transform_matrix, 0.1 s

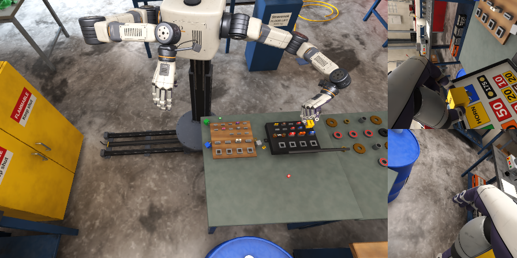R 520 19 1380, 0 0 -100, 100 0 0, 96, tips 15 -12 123, 21 106 124, 4 106 125, -13 107 122, -28 104 102. L 388 622 1161, 66 17 -73, -25 97 0, 13, tips 16 -26 124, 15 -64 125, 7 -45 62, -10 -43 56, -22 -42 51. Base. Camera 1008 240 2019, -48 -14 -86, -22 98 -4
right matrix: 0.001 1.000 0.000 0.520 1.000 -0.001 0.000 0.019 0.000 0.000 -1.000 1.380; gripper: 0.096; thumb: 0.015 -0.012 0.123; index: 0.021 0.106 0.124; middle: 0.004 0.106 0.125; ring: -0.013 0.107 0.122; little: -0.028 0.104 0.102
left matrix: -0.705 -0.250 0.664 0.388 -0.184 0.968 0.170 0.622 -0.685 -0.002 -0.729 1.161; gripper: 0.013; thumb: 0.016 -0.026 0.124; index: 0.015 -0.064 0.125; middle: 0.007 -0.045 0.062; ring: -0.010 -0.043 0.056; little: -0.022 -0.042 0.051
base: 0.000 0.000 0.000

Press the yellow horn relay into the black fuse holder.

right matrix: 0.001 1.000 0.000 0.521 1.000 -0.001 0.000 0.019 0.000 0.000 -1.000 1.380
left matrix: -0.703 -0.254 0.664 0.388 -0.187 0.967 0.172 0.622 -0.686 -0.004 -0.728 1.099; gripper: 0.000; thumb: 0.016 -0.040 0.121; index: 0.017 -0.050 0.121; ring: -0.010 -0.043 0.055; little: -0.021 -0.042 0.051
